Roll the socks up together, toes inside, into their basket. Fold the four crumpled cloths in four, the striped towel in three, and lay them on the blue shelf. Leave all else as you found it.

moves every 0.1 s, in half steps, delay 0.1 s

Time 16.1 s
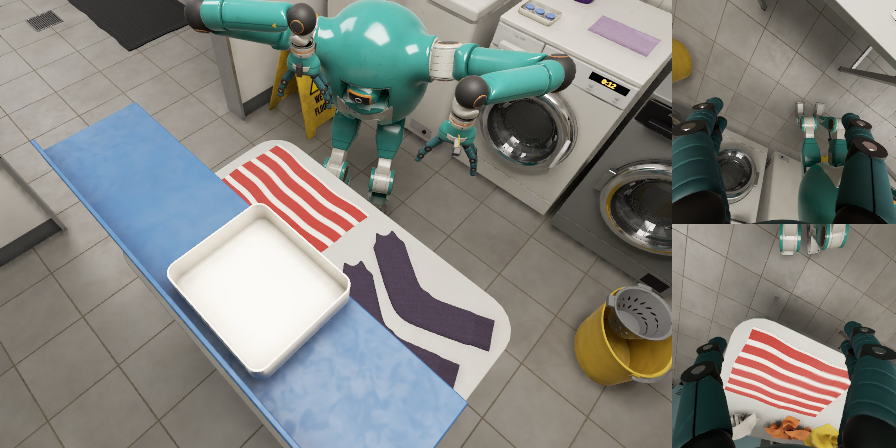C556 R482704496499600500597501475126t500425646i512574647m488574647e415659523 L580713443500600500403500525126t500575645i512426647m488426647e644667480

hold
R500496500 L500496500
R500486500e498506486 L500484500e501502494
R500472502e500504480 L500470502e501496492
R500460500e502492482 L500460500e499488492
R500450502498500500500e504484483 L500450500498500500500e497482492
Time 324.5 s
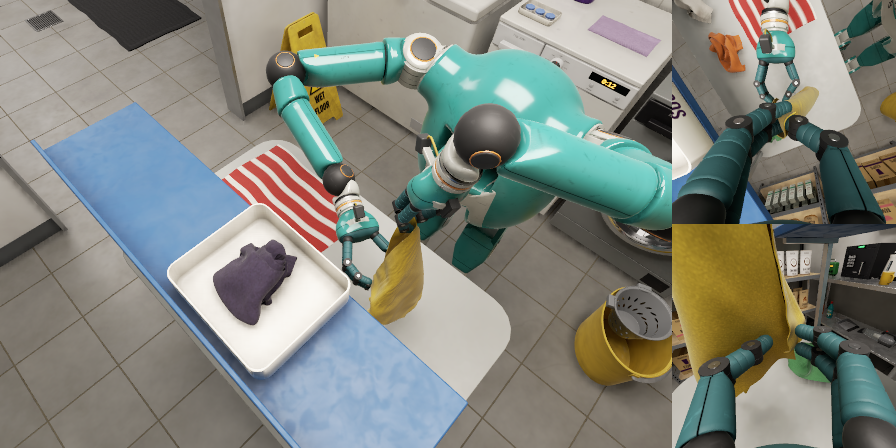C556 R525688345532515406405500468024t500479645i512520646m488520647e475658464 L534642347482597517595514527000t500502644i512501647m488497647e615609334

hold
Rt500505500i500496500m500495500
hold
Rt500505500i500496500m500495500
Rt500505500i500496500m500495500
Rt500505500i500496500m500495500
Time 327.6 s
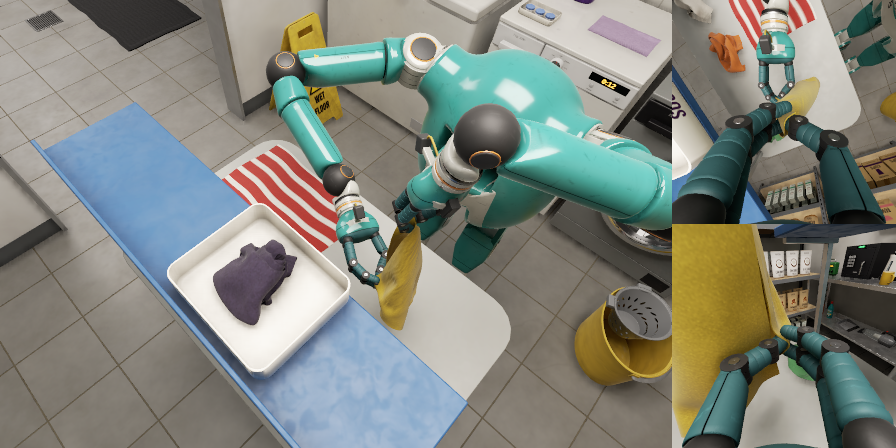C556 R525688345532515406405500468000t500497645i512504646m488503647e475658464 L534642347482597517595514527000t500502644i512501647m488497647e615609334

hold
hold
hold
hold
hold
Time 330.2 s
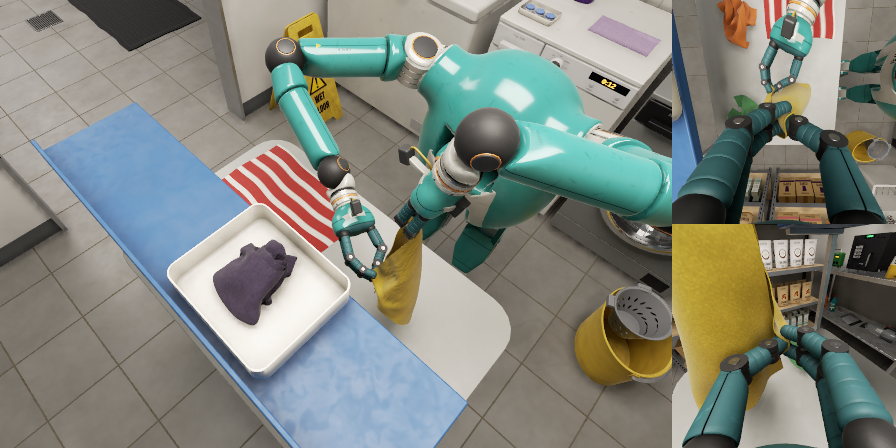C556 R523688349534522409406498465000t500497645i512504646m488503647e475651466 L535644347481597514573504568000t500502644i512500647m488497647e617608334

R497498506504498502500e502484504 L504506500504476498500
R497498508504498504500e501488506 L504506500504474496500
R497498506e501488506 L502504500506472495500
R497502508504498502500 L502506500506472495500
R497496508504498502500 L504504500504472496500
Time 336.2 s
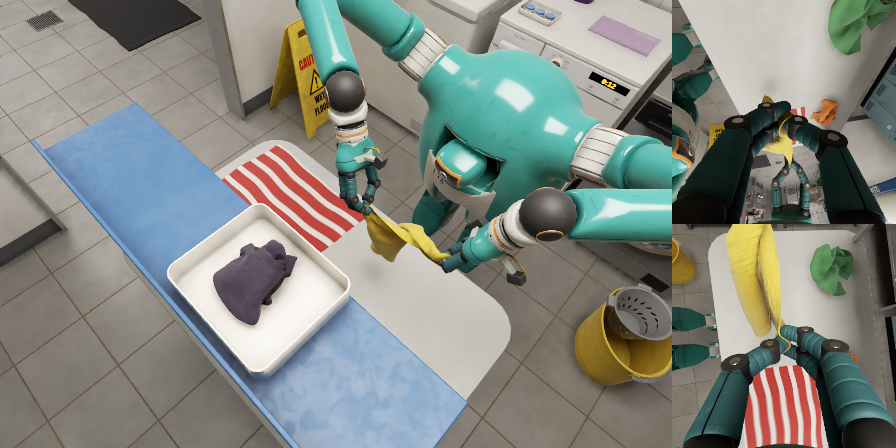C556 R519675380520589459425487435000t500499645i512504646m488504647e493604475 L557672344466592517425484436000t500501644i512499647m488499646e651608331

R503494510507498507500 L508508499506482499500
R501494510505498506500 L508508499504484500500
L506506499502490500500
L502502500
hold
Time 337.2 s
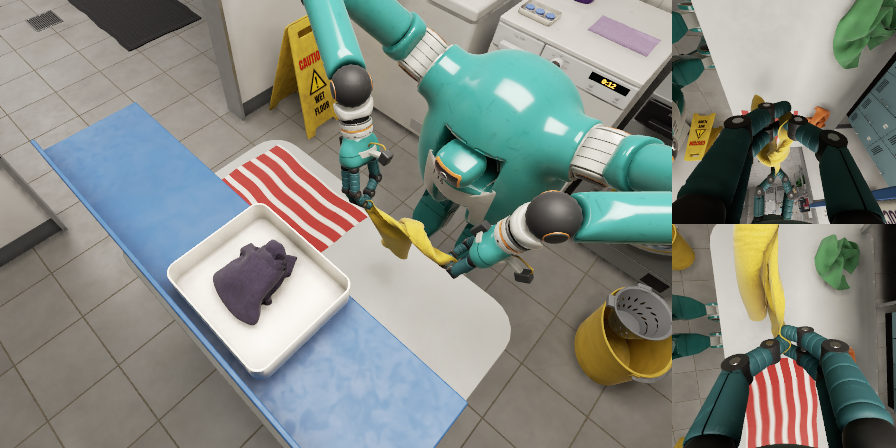C556 R520674383517592464428486432000t500499645i512504646m488504647e495602474 L559674344464592516435487425000t500501644i512500646m488499646e654608331

hold
hold
hold
hold
hold
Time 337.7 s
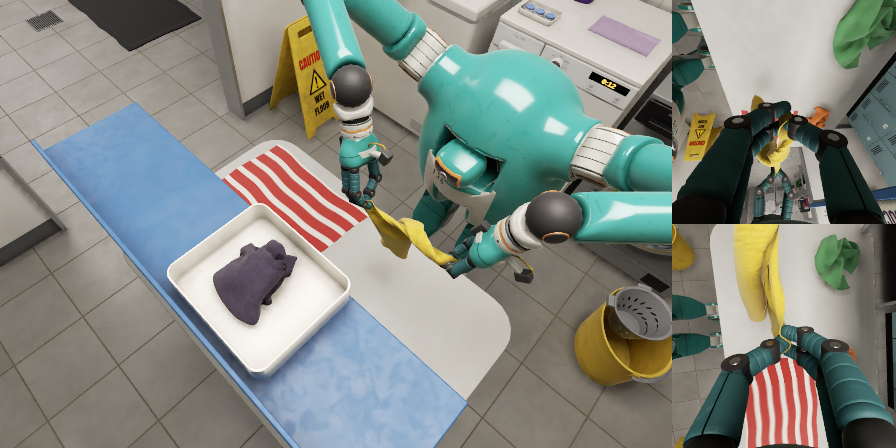C556 R520674383517592464428486432000t500499645i512504646m488504647e495602474 L559674344464592516435487425000t500501644i512500647m488499646e654608331

hold
hold
hold
R500490496 L496502498504498504500
R501480490 L494504499507498507500
R500472484 L492506499507498507500
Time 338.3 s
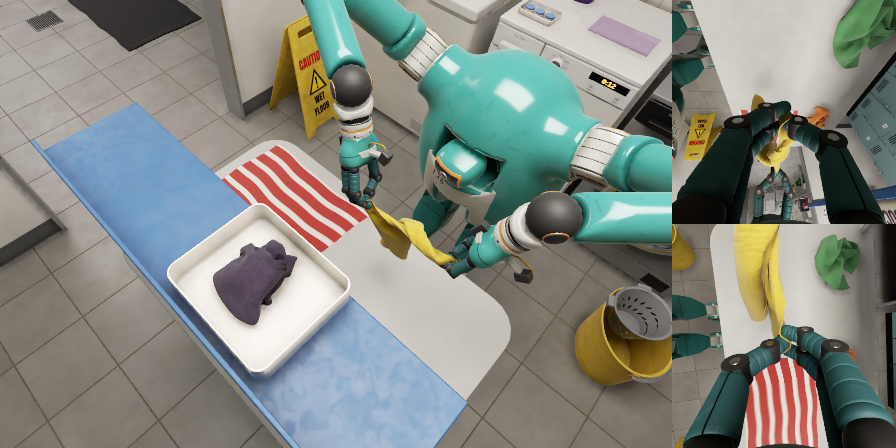C556 R520673382517592464428486432000t500499645i512504646m488504647e495602474 L558674344463591517435488425000t500501644i512500647m488499646e654609331

R500468482500500502500 L490506501509498509500
R498464480 L488508501511498511500
R500460478e499502488 L486510502513496513500
R499458476498502500500 L486512502513496513500
R499454474 L484512502513496513500
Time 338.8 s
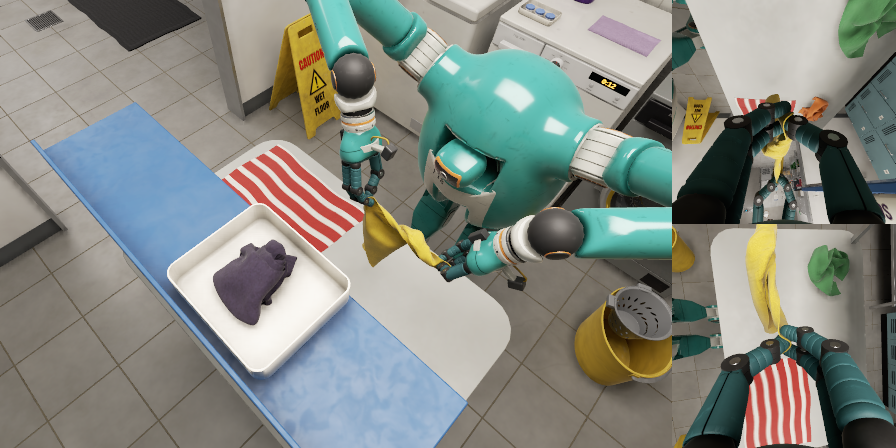C556 R519664377516592464428486432000t500499645i512504646m488504647e496601471 L555676345454586524438489422000t500501644i512500647m488499646e655613329

R499452474 L484512504516496514500
R501452474498500502500 L486512504516496514500
R499456474 L486512502516496514500
R499458476 L486510502513496513500
R498464480e502504480 L486508502511498511500
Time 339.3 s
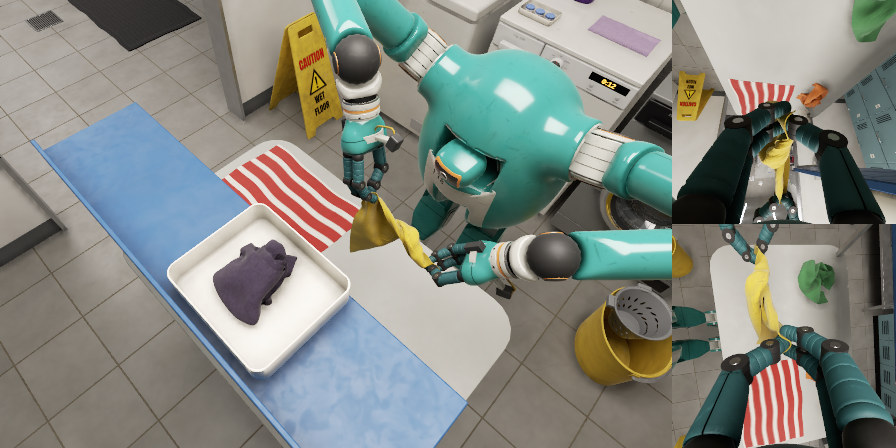C556 R519652370515591462427484433000t500499645i512504646m488504647e499599466 L551679346444576533443493418000t500501644i512500647m488499646e657618326

R500468482 L488508503509498511500
R498472484 L492508501509496509500
R501474488498500502500 L494504501509496507500
R501486492 L496502500
R500496498 L498502500502500502500
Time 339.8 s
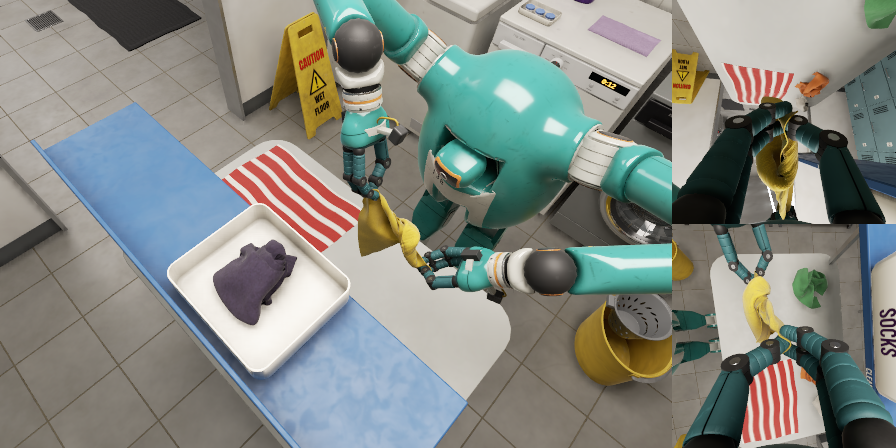C556 R518643365514591462427484433000t500499645i512504646m488504647e500599461 L548681346436568538445495416000t500501644i512501646m488499646e657622324

hold
hold
L506500495
L511502489t500480486i500516490m500517490
L515502486503498506500t500501496i500496497m500497497
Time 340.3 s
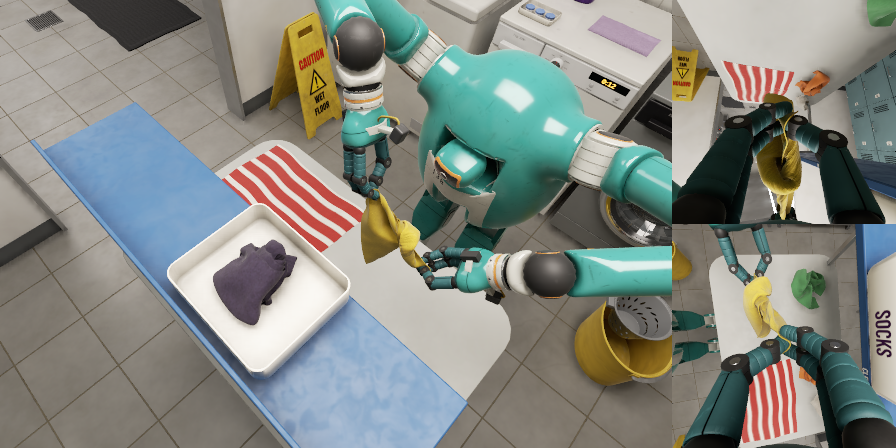C556 R518643365514591462427483433000t500499645i512504646m488504647e500599460 L548681346436567538445495416000t500501644i512501646m488499646e658623324

L517502488505494510500t500520501i500477501m500480500
L519504488507492513500t500527502i500477501m500474501
L519506486510490517500t500532505i500472504m500472502
L521512486512490517500t500538506i500466505
L523514485512490519500t500542507i500460507m500494500
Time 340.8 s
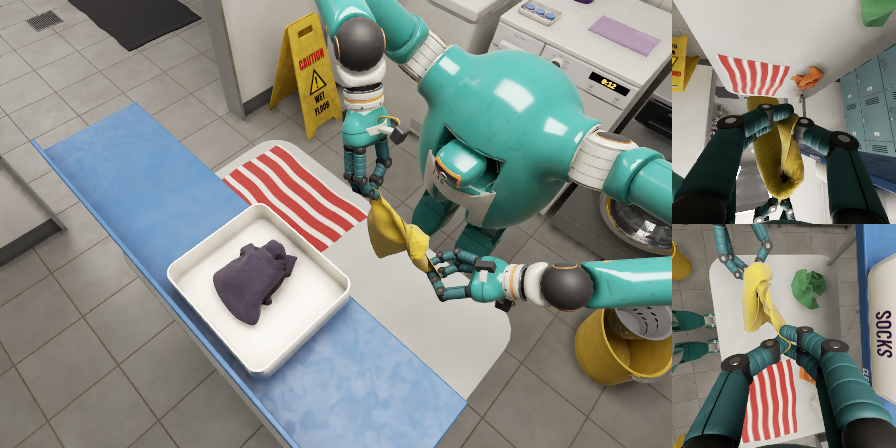C556 R519643365514591462427483433000t500499645i512503646m488504647e500599460 L552682342428559537450495413000t500504637i512502639m488477646e666628324

L525518485512490521500t500546508i500453507m500501500
L525520485512490521500t500524502i500477502
L523520489512490519500t500495501i500500501
L519520490510490519500t500484500i500510500
L517520492510490519500t500483500
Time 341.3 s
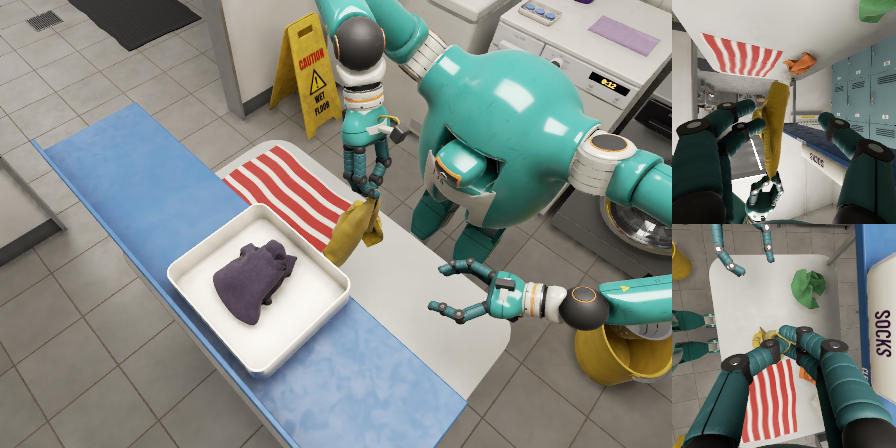C556 R518643365514591462427483433000t500499645i512503646m488504647e500599461 L558686339416541535460497408063t500546645i512462646m488471646e677636326

L515522494510490517500i500506500
L514520496508492515500
L512518497506492513500
L510518499505494511500
L508518499505494511500
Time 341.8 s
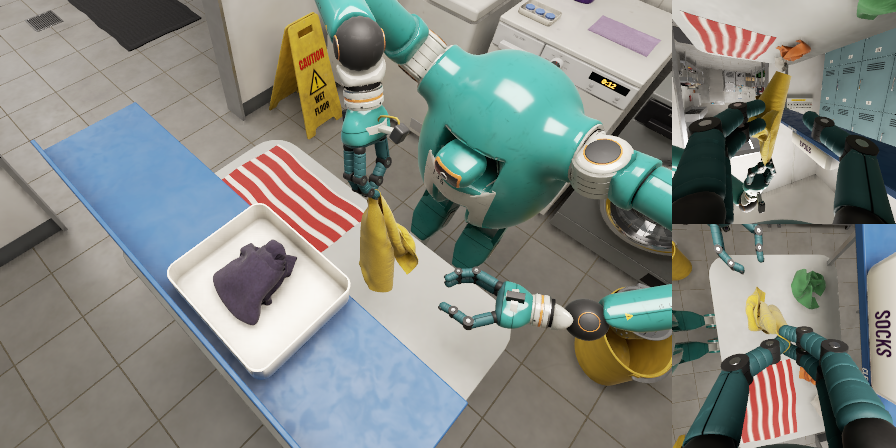C556 R518643365514591462427483433000t500499645i512503646m488504647e500599461 L562691337408526530468499405041t500530645i512472647m488472646e681641328

L504510500
hold
L500498500500500500500
hold
hold
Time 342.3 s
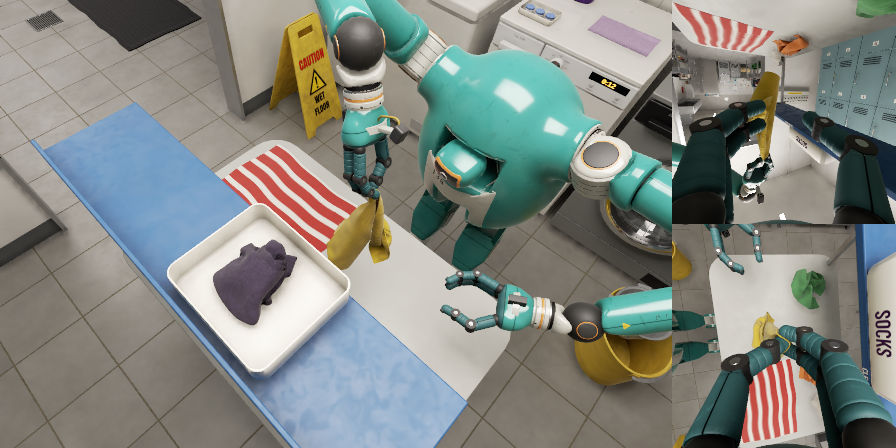C556 R518643365514591462427483433000t500499645i512503646m488504647e500599461 L563693337406521528471500404041t500530645i512472647m488472646e682643327

hold
hold
hold
hold
hold
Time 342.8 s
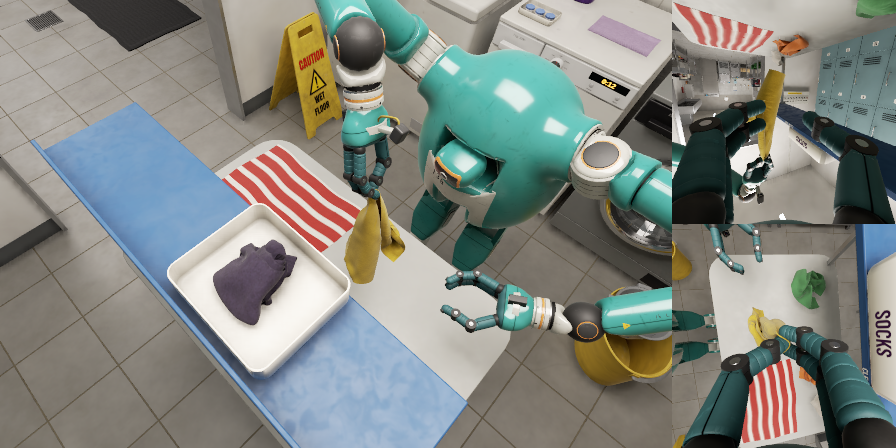C556 R518643365514591462427483433000t500499645i512503646m488504647e500599460 L563693337406521528471500404041t500530645i512472647m488472646e682643327

hold
hold
hold
hold
hold
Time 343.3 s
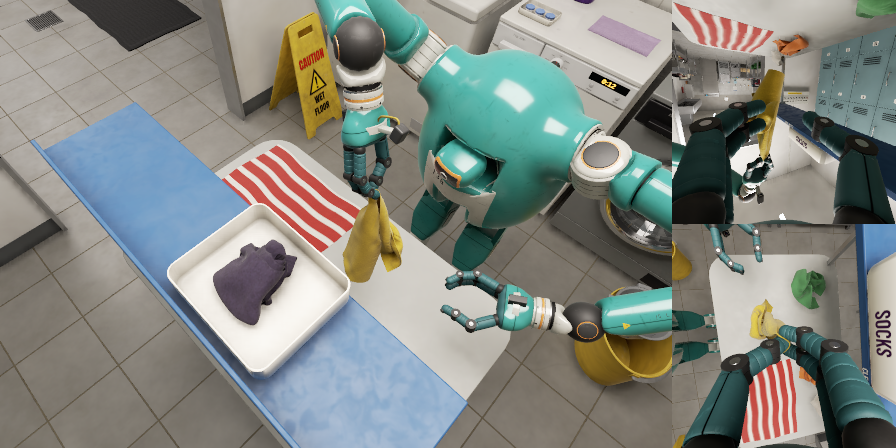C556 R518643365514591462427483433000t500499645i512503646m488504647e500599460 L563693337406521528471500404041t500530645i512472647m488472646e682643327

hold
hold
hold
hold
hold
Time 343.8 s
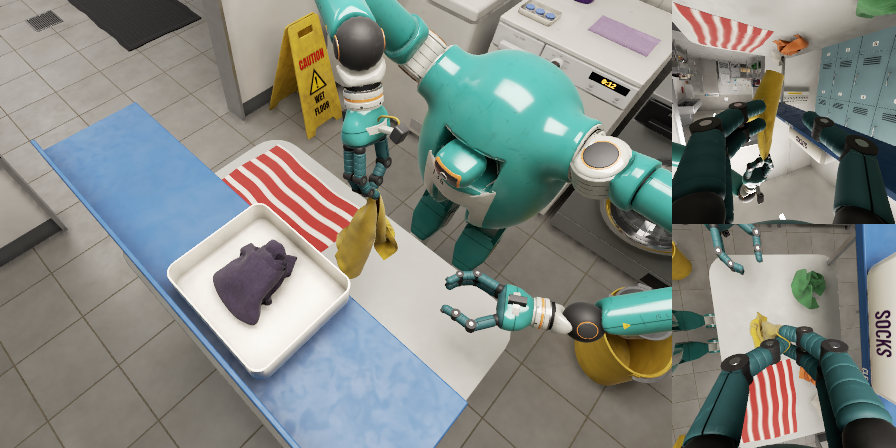C556 R518643365514591462427483433000t500499645i512503646m488504647e500599460 L563693337406521528471500404041t500530645i512472647m488472646e682643327

hold
hold
hold
hold
hold
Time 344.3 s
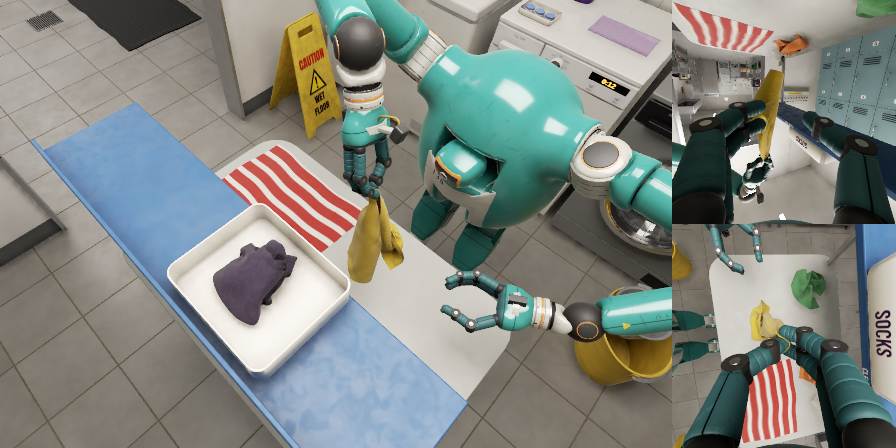C556 R518643365514591462427483433000t500499645i512503646m488504647e500599460 L563693337406521528471500404041t500530645i512472647m488472646e682643327

hold
hold
hold
hold
hold
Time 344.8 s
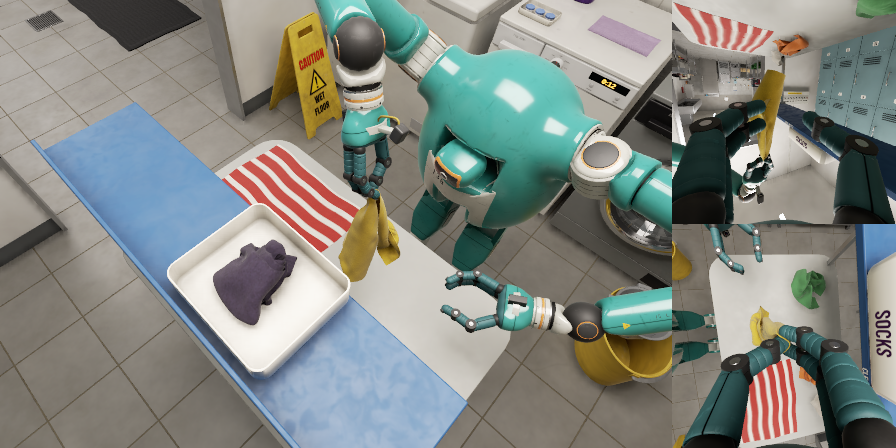C556 R518643365514591462427483433000t500499645i512503646m488504647e500599460 L563693337406521528471500404041t500530645i512472647m488472646e682643327

hold
hold
hold
hold
hold
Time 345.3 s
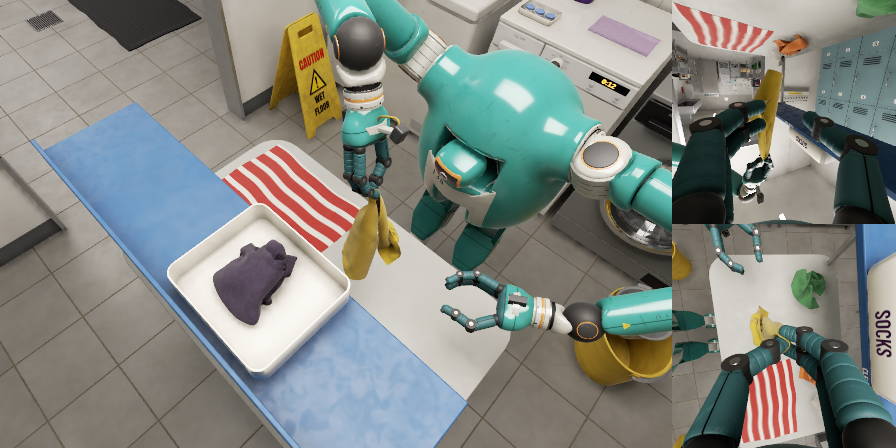C556 R518643365514591462427483433000t500499645i512503646m488504647e500599460 L563693337406521528471500404041t500530645i512472647m488472646e682643327

hold
hold
hold
hold
hold
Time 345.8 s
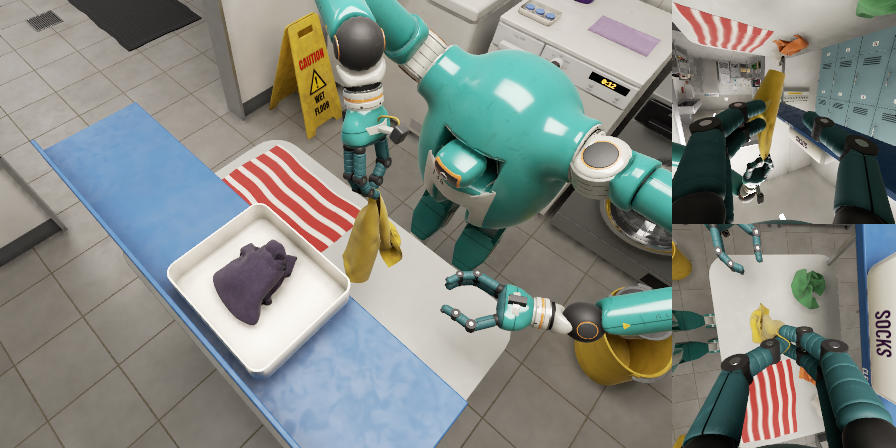C556 R518643365514591462427483433000t500499645i512503646m488504647e500599460 L563693337406521528471500404041t500530645i512472647m488472646e682643327

hold
hold
hold
hold
hold
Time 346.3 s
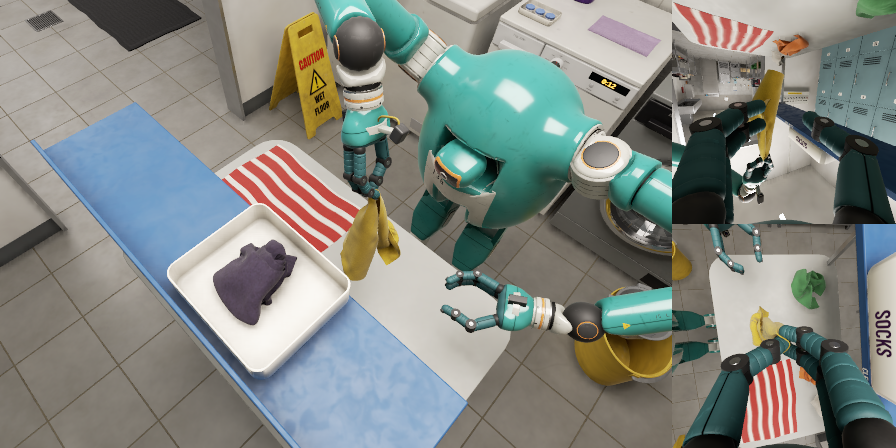C556 R518643365514591462427483433000t500499645i512503646m488504647e500599460 L563693337406521528471500404041t500530645i512472647m488472646e682643327

hold
hold
hold
hold
hold
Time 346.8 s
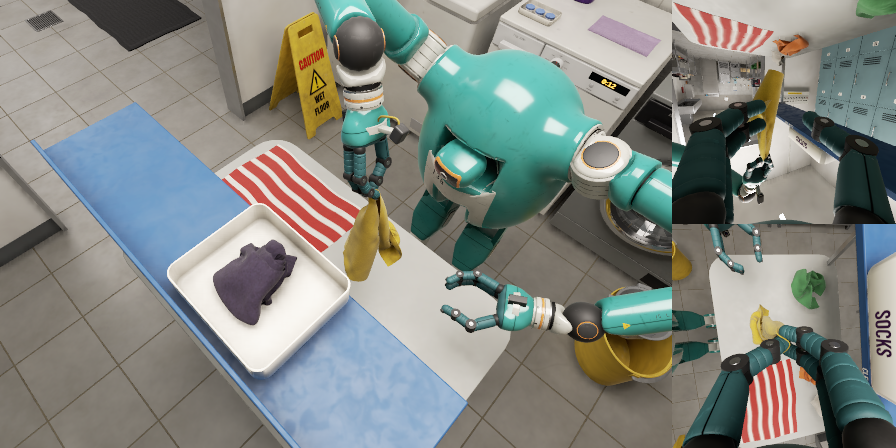C556 R518643365514591462427483433000t500499645i512503646m488504647e500599460 L563693337406521528471500404041t500530645i512472647m488472646e682643327

hold
hold
hold
hold
hold
